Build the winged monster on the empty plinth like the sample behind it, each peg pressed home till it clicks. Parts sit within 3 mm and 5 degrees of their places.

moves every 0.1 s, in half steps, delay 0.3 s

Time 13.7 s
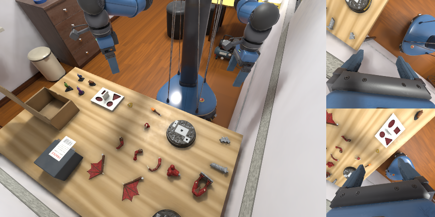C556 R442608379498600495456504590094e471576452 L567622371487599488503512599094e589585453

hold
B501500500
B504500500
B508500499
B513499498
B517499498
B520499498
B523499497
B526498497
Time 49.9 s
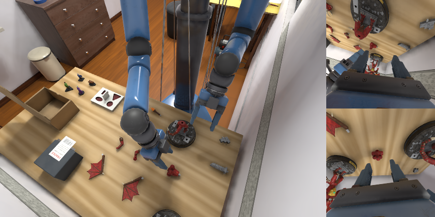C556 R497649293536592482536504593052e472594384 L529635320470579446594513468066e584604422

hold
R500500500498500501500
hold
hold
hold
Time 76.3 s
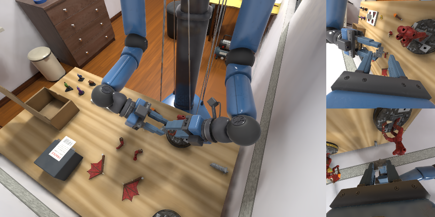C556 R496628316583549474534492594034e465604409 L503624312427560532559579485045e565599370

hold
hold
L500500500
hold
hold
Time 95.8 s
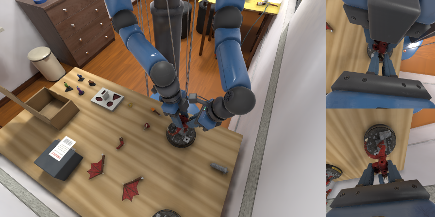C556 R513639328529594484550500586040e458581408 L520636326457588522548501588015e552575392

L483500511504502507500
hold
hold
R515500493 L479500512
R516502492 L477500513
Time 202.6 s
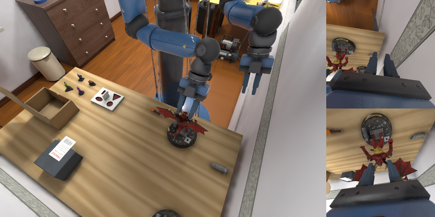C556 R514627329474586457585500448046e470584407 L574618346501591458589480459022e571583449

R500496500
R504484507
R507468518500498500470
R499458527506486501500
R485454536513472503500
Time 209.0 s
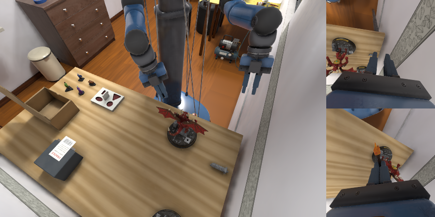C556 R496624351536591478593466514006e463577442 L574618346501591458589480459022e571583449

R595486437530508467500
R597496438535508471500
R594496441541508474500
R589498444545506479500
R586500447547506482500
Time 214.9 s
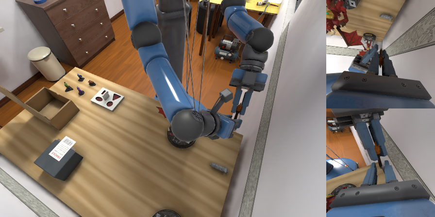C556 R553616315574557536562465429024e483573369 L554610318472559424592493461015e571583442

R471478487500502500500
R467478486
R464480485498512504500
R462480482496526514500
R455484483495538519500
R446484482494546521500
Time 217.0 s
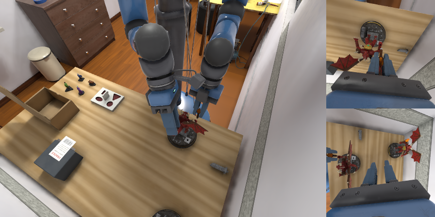C556 R502601300518587455472460413024e472583397 L526627329487596477586500449015e563580417

hold
hold
hold
L499506498500498500500
L499510498
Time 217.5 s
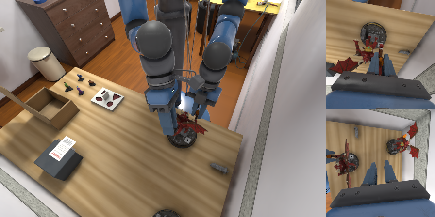C556 R500600300514588454469459414024e472583396 L526629329486596477586500449015e563580417

L499508498500498500500
L500506500
L500506500
L500508500
hold
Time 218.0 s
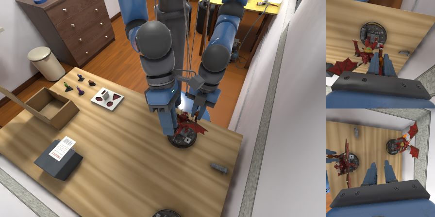C556 R500600300514588454469460414024e472583396 L525631329487596477587500450015e562580417

hold
hold
L500504500
L500508500
L501510502
L501512502
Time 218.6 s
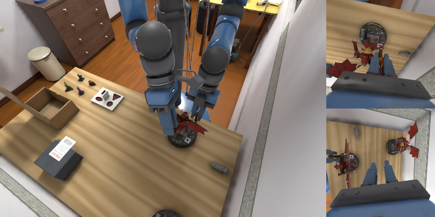C556 R500600300514588454469460414024e472583396 L525632329487596477587500450015e562580417

L501518502502500499500
L501520502
L501520502
hold
hold
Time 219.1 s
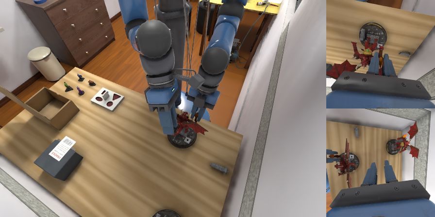C556 R500600300514587454469459414024e472582396 L525633329487596477587500450015e562580417

L501510502502500499500
L501502502500500500513
L500500500
hold
hold
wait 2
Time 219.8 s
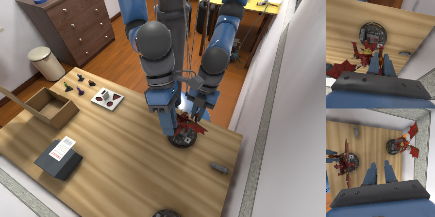C556 R500600300514588454469460414024e472583396 L525633329486596477587500450015e563580417

L501496502
L502482506
L507468512500498500504
L519458520500488503500
L535456530498474504500
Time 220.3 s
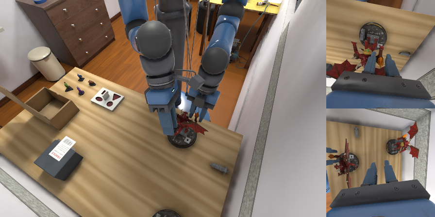C556 R500600300514588454469460414024e472583396 L525633329487596477587500450028e563580417

L550460542498464507500
L561466551499456508500
L569474555499454508500
L570478554499452508500
L570480554499452508500
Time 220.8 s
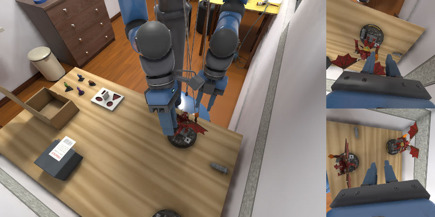C556 R500600300514588454469460414024e472583396 L533622336488596473594503466032e566582425

L570480554498454510500
L572480555496454508500
L570480554498454507500
L566482552499456508500
L560484547501460507500
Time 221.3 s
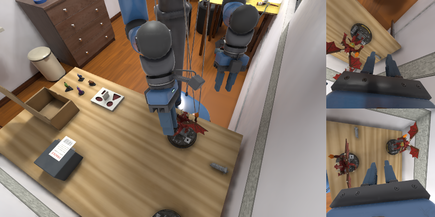C556 R500600300514588454469460414024e472583396 L552616351492594468599512510032e573583445

L549486537499466506500
L540488529498474504500
L528492521500482503500
L517496514500488500500
L508498506500494500500
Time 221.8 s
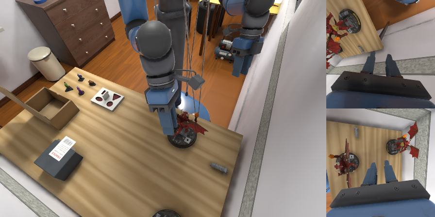C556 R500600300514588454469460414024e472583396 L569611364499593464586519547032e572581461

hold
hold
L500500500
hold
hold
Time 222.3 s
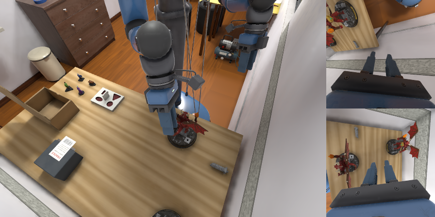C556 R500600300514588454469460414024e472583396 L573610367501593464581520555032e571580464

B501501496
B502502485
B504503469
B506504455
B508505443
B509505436
B509505432
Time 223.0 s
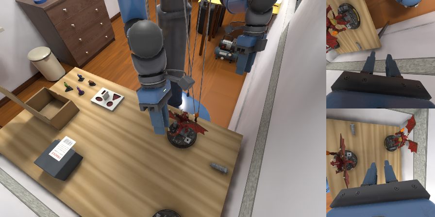C556 R492600300511588453464459416024e471583398 L570610363498593464584521549032e573580461

B508505433
B508505438
B507505448
B505504460
B503502475
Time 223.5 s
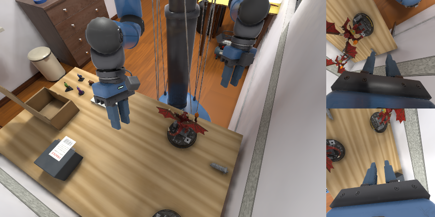C556 R462600306499588452444460428024e465583406 L552610348490593466594520527032e579580443

hold
hold
hold
hold
hold
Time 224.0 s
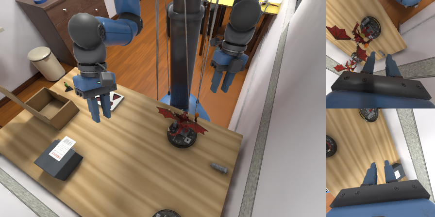C556 R450600310494588452437460434024e462583410 L544610343486593467596520517032e581580433

R500500500
hold
hold
hold
hold
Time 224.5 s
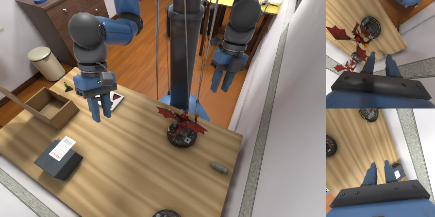C556 R450600310494588452437460434024e462583411 L544610343486593467596520517032e581580433

R500508500e500510500 L500508500e500510500
R500524500e500524500 L500524500e500524500
R500540500e501536502 L500540500e501536502
R500548500e501540504 L500548500e503540503
R500548500e500542503 L500548500e501540502
R500542500e501542502 L500544500e500540500
R500538500e500540500 L500538500e500540500
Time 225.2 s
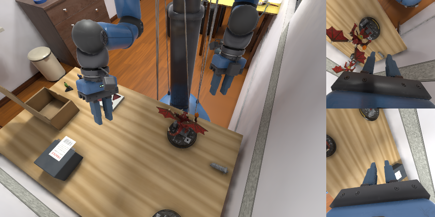C556 R450605311494588452437460434024e463587411 L544615343486593467596520517032e581584433

R500538500e500540500 L500538500e500540500
R500538500e500540500 L500538500e500540500
R500540500e500540500 L500538500e500540500
R500536500e500540500 L500536500e500540500
R501528502e499540496 L500526500e499542496
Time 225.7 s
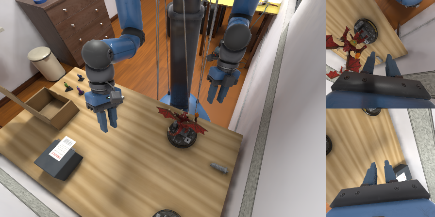C556 R450618310494588452437459434024e463598411 L544627343486593467596520517032e581596433

Re499524496 L500512500e499526496
hold
hold
hold
hold
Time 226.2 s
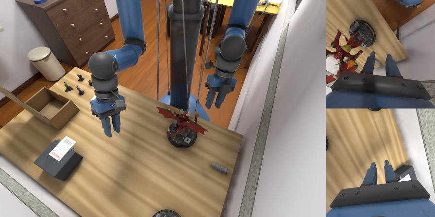C556 R450626311494588452437460434024e462608411 L544635343486593467596520517032e581606433

L499482493495496504500
L499460483492490506500
L499442467488482510500
L497436453485478513500
L497440427486472514500
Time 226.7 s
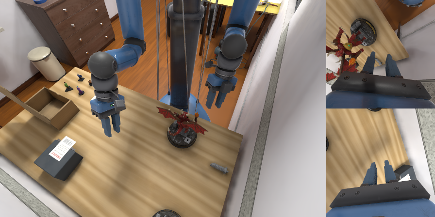C556 R450626311494588452437460434024e462608410 L544632342485592464596523519032e580605433

L496452404490468516500
L498474390497468513500
L498492388503468510500
L498504390508468509500
L497516396515470509500
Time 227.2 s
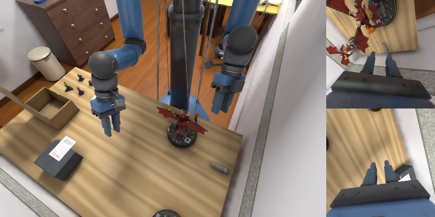C556 R450625311494588452437459434024e462608411 L543618323485586451584537539032e574608419

L500544412524470504500
L501572432533472499500
L501592460539474497500
L502602483545476494500
L503602495546476490500
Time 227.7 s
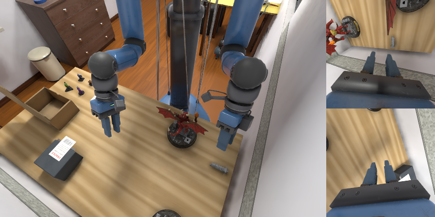C556 R450626311494588452437459434024e463608411 L542624295493592461567533567032e566607389

L503594497547478487500
L503576503545482489500
L502556506542486488500
L504536507537492488500
L503520510529498491500
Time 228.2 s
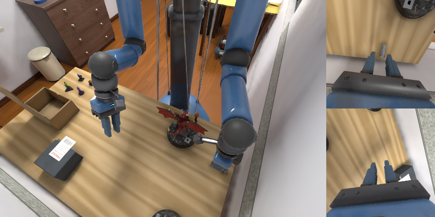C556 R450626311494588452437459434024e462608411 L543650291505600503550495586032e560598368

L503512510522500495500
L502506506513500497500
L500502503506500498500
R500500500
L501500502
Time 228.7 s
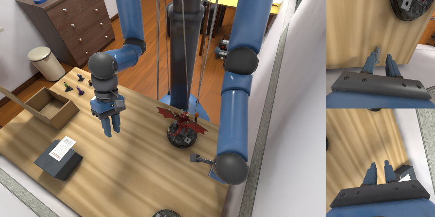C556 R450626310494588452437460434024e463608411 L544658292513594531544466583032e556585350

hold
hold
hold
L501520502487500503500
L504540502475500508500
L505544503479500507500
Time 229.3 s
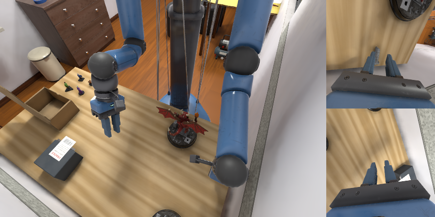C556 R450626310494588452437460434024e462608410 L544658293513594533544465583032e555584349

L504538505487500503500
L503528503
L503518503
L500508500
hold
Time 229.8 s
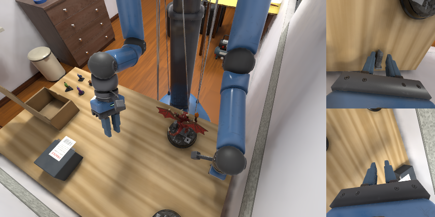C556 R450626311494588452437459434024e462608410 L545668294509598519545479587032e558592358

hold
L500498500500500500468
hold
hold
hold
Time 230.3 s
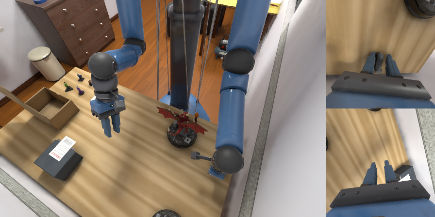C556 R450626310494588452437460434024e462608410 L545669294510598519545479587032e558592358

hold
hold
hold
hold
hold
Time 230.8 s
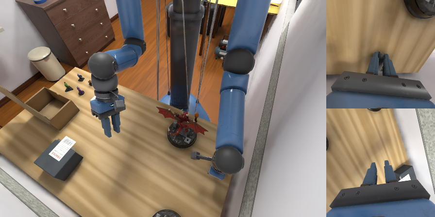C556 R450626310494588452437460434024e462608410 L545669293510598519545479587016e558592358

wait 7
R487488503497504500500 L498482501
R474476506494506502500 L492462499498504501500
R461464509491510502500 L467448498494514505500
R449454514490514503500 L442444499488522510500
R437444515487516503500 L418442501483532514500
R432440515485516504500 L401442506482538515500
R433440514485516504500 L396444516480540514500
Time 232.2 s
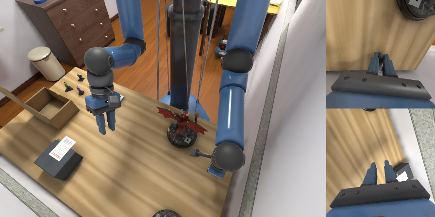C556 R445621311491586449434456438024e462608411 L542662293509598516549482585016e558593360

R441446513488516505500 L397448520479540512500
R452454511490514503500 L398452527482538510500
R462464508491510502500 L396458534484536506500
R471474506494508502500 L394466538484532500500
R481484505497506503500 L395472540485528497500
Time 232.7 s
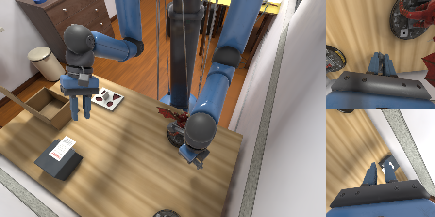C556 R427606315480578441428447455024e460608410 L516647296498600496577504564016e552597369

R491492502 L398480546485526494500
R497496500498500501500 L400488552487524490500
L406500562490528488500
L417512572493534485500
L437530581499540483500
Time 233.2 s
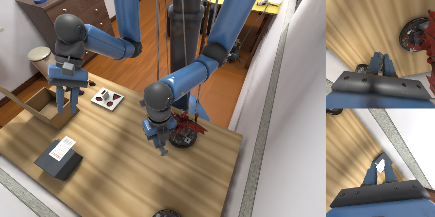C556 R420599317475575439426444462024e458608409 L487638307496598482592510538016e541597376

L460546583506544479500
L487562581512546477500
L508570576519546476500
L521572566521542478500
L524566558519536482500
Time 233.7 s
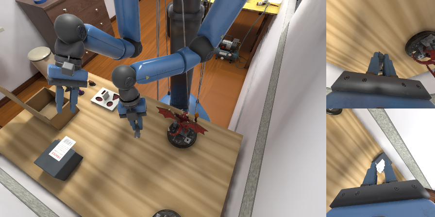C556 R420599317475574438426444462024e458608409 L467644327505598479600496504016e531595383

L520560543515526487500
L513554528511516491500
L506540513
L501528504502502499500
L500514500
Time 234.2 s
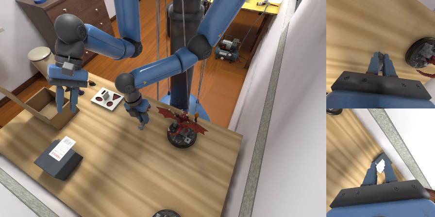C556 R420599317475574438426444462024e458608409 L472663344518598491592480466016e531597387

hold
hold
hold
hold
L500500500500500500518
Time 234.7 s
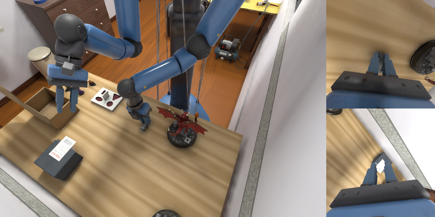C556 R420599317475574438426444462024e458608409 L472669345520598492590479463016e530596387

hold
hold
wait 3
R503502503503498503507 L498490501
R507508505505490509500 L494472502
R512514508507482518500 L504460505501496504500
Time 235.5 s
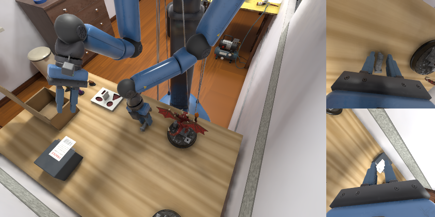C556 R420599317475574438426444462024e458608409 L472669345520598493590479463034e530596387

R516518513510476525500 L525454508503486510500
R520522517514470533500 L551460515508478516500
R522526518518466537500 L578470522513472523500
R525528518519462539500 L592474530515468527500
R525528518519460539500 L593466537512470527500
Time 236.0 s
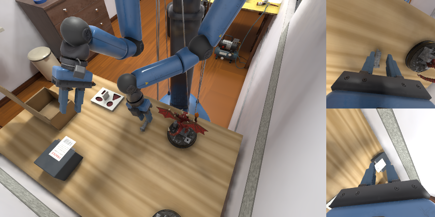C556 R422602319473575439439438451031e460608413 L474662346516599494593483467034e534598389

R522528518522462539500 L589458538509472524500
R521526519522462539500 L586452535506474523500
R521526519522460536500 L589450525502474522500
R520526517522460536500 L591450513494474518500
R521526516522460536500 L595456492486474514500
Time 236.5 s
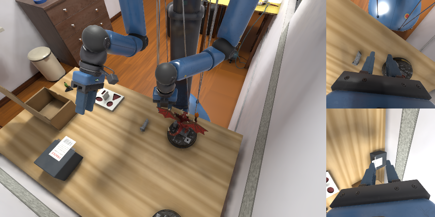C556 R429610323467574442486435425031e464609423 L497652354492600506599508492034e561608401

R521528516522460536500 L595466468478474508500
R521526516522460536500 L593476452472474500500
R521526516522460536500 L586484447472478495500
R520524515522460536500 L577488452475482492500
R520524515522460536500 L565490462480484491500
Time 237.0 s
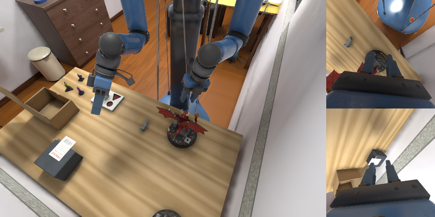C556 R435617328462574444537456418031e465608433 L522640355476597494596525514034e579608421

R520524515522460536500 L550492472482488491500
R520524515522460536500 L537494482488492492500
R520524515524460535500 L522496489493496495500
R520524515524460535500 L509498495
R519524513522460536500
